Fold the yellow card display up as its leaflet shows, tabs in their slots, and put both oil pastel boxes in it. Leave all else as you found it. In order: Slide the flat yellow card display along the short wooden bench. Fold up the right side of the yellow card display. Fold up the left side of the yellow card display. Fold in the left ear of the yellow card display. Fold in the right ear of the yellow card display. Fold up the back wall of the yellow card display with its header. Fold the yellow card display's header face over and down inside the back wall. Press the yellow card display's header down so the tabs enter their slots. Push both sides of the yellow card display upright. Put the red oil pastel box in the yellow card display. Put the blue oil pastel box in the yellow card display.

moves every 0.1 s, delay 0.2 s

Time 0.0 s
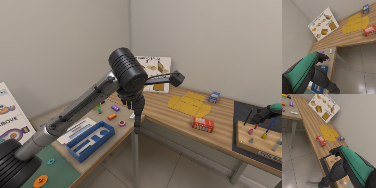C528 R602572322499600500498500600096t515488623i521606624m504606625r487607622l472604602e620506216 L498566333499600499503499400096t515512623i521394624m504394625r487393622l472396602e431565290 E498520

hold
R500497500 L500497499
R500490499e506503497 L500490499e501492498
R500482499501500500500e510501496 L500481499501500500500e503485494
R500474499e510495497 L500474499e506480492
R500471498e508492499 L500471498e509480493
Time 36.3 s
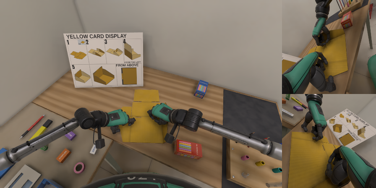C551 R517641323484598514429479567000t517539606i519556608m506543574r490540566l478539560e610576255 L481644314509600504411510455026t516481607i516425608m506457575r490460566l479461560e394582248 E500549

R499474499 L500490500
R497470497 L497484498
R494477493500501499500 L495481496500501500500
R493493491500502499500 L493486495499502500500
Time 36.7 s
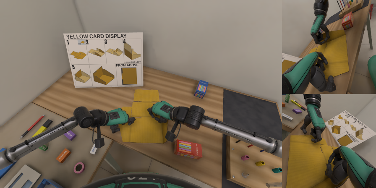C551 R517634323484598514429479567000t517539606i519556608m506543574r490540566l478539560e612574256 L481640314509600504411510455026t516481607i516425608m506457575r490460566l479461560e392580248 E500549

R493509491 L493494496
R495524495 L495509497500501500500
R498531498 L498520499
R500524499 L500518500
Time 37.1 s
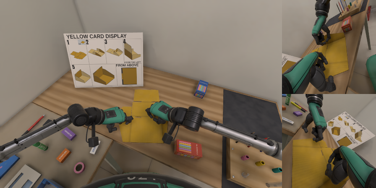C551 R514635320485598515430479569000t517539606i519556608m506543574r490540566l478539560e610577254 L478638312509600504410510457026t516481607i516425608m506457575r490460566l479461560e390577247 E500549

hold
hold
hold
R501502500
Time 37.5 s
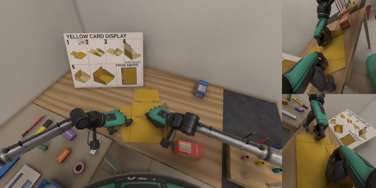C551 R514641319485598514430479569000t517539606i519556608m506543574r490540566l478539560e609579253 L478642312509600504410510457026t516481607i516425608m506457575r490460566l479461560e391579246 E500549

R503506501
R503509501500499499500
R502509501
R500507501
R500507500
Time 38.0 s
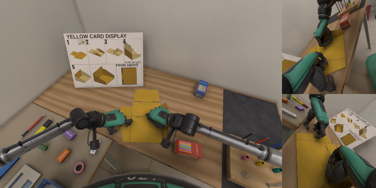C551 R515644320486598514430480568000t517539606i519556608m506543574r490540566l478539560e608579253 L478642312509600504410510457026t516481607i516425608m506457575r490460566l479461560e391579246 E500549

R500508500
R501508500t501499501
R501508500t501499502
hold
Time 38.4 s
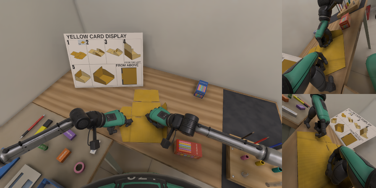C551 R515645320486598515429480568000t517539605i519556608m506543574r490540566l478539560e608580254 L478642312509600504410510457026t516481607i516425608m506457575r490460566l479461560e391579247 E500549

Rt501498503
R500509500 L501501500
R500510500t502498503 L501502500
R501511500 L502504501
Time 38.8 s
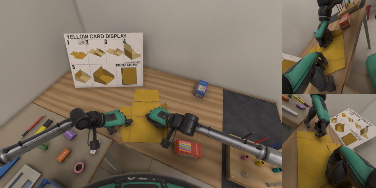C551 R515645320486598514429480568000t517539605i519556608m506543574r490540566l478539560e608580254 L478642312509600504410510457026t516481607i516425608m506457575r490460566l479461560e391579247 E500549

Rt502497503 L502505501500499500500
R500512500 L502505501
Rt502497504 L501505501
Rt502497504 L500506501
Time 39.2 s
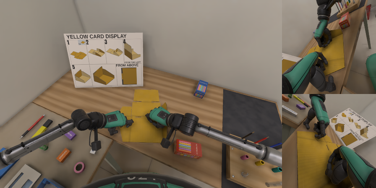C551 R515645321486598514429480568000t517539605i519556608m506543574r490540566l478539560e608580254 L479644312509600504411510456026t516481607i516425608m506457575r490460566l479461560e392580247 E500549

L500506501
Rt502496504 L500500501
Rt502496505
Rt502495505
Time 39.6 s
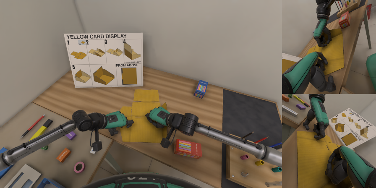C551 R515645321486598514429480568000t517539605i519556608m506543574r490540566l478539560e608580255 L479645312508600504411509456026t516481606i516425608m506457575r490460566l479461560e392580247 E500549

L499501502
Rt502495505
hold
L501500502
L505500503
Rt502494505 L508501504
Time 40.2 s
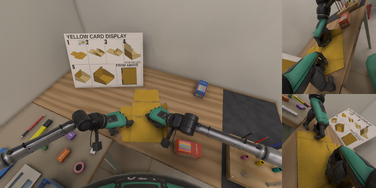C551 R515644321486598514429480568000t517539606i519556608m506543574r490540566l478539560e608579254 L479645312509600504411510456026t516481606i516425608m506457575r490460566l479461560e392580247 E500549

Rt502494506 L509501505
L509500505
L508500505
Rt503494506 L506501504
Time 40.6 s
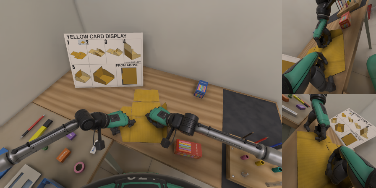C551 R515644321486598514429480568000t517539606i519556608m506543574r490540566l478539560e608579255 L482644313508600504411509456027t516482607i516425608m506457575r490460566l479461560e394582248 E500549

L504502503t500497499
Rt503494506 L503502502t499496499
L504502502t499495498
Rt503493506
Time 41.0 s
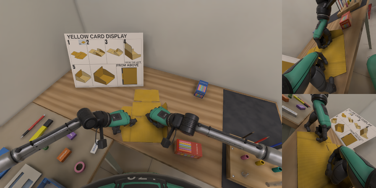C551 R515644321486598515429480568000t517539606i519556608m506543574r490540566l478539560e608579255 L483644313508600504410509456029t516484607i516425608m506457575r490460566l479461560e395583249 E500549

Lt500494498
hold
L505501503t500494498
Lt500494498
L505501503500500500500t500493498
L506499503500500502500t500493497
L506498503500500503500
Rt504493507 L506496503500499504500t500493497
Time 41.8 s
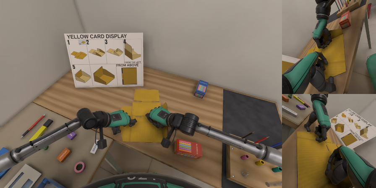C551 R515644321486598515429480568000t517539606i519556608m506543574r490540566l478539560e609579255 L482644313506600504410507457027t516483607i516425608m506457575r490460566l479461560e395583249 E500549

L506495502500499505500t500493496
R501512499 L507494502500500506500t500493496
L507494502500500507500
Rt503492506 L508493503501500507500
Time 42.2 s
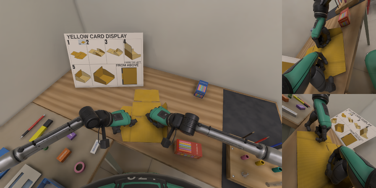C551 R516644321486598515429480568000t518539606i519556608m506543574r490540566l478539560e609579255 L482643313498600504410500456026t516482607i516425608m506457575r490460566l479461560e397584250 E500549

L508493502501500508500t501494496
L508493502500500508500
L508493502500499508500t501494495
L509495501500499508500
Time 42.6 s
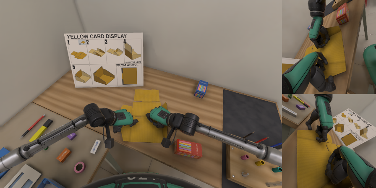C551 R516644321486598515429479568000t518538606i519556608m506543574r490540566l478539560e609579254 L483641313487599505410490457025t516481607i516425608m506457575r490460566l479461560e400585253 E500549

Rt503493505 L509495501500500508500t500496496
L509495501500500508500t501496496
L509497501500500508500t501497497
Lt501498498
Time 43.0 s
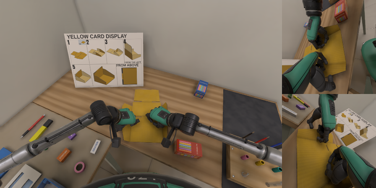C551 R516644321486598515429480568000t518538606i519556608m506543574r490540566l478539560e609579254 L483639313475597505412480457023t516479605i516425608m506457575r490460566l479461560e403587257 E500549

L505500501t501499499
hold
Rt502493505 Lt501500499
Lt501500499
L498500502498499496500t501501500
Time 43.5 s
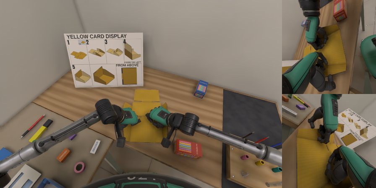C551 R515644321486598515429480568000t518538606i519556608m506543574r490540566l478539560e609579254 L484638313471596505413476456023t517479605i516425608m506457575r490460566l479461560e405588258 E500549

L490500504492498488500t502501500
L484502506491498481500t500501500
L482508505498499478500t499502501
L485513502505500479500t498502501
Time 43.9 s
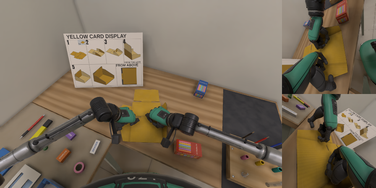C551 R515644321486598514429480568000t518539606i519556608m506543574r490540566l478539560e608579254 L481638313485599497411485456024t518480605i516425608m506457575r490460566l479461560e400585255 E500549

L491515501509500481500
L498512501509499483500
L504506501507499486500
L507501501505500490500
